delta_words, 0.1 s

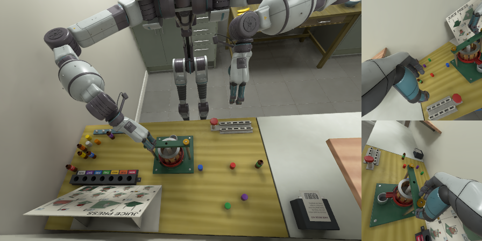R -250 664 339, -1 100 1, 81 1 -58, 42, tips 22 27 153, 33 92 155, 9 88 154. L 161 549 491, 0 100 -1, 3 1 100, 59, tips 21 -18 153, 34 -98 155, 9 -98 155. Base. Camera 899, -10 82 56, 99 13 0

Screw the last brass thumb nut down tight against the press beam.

R right 1 up 1 away 2 ccw 19 close 5t500504500i501501500m500495500 L right 1 away 2 tipaway 0 open 1t500500500i500500500m500501500 B500500500
